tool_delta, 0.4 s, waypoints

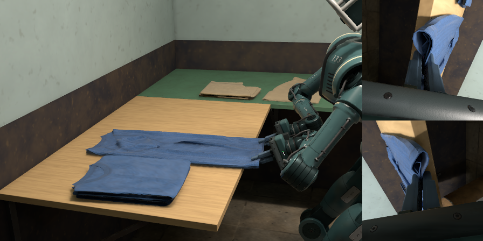R 297 670 1642, -89 41 21, 39 91 -14, 4. L 246 674 1487, -89 41 20, -38 -91 15, 6. Base. Camera 1489, -1 33 94, 100 3 0

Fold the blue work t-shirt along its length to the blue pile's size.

R500504485478501500497 L500497485521499500501 B500500500
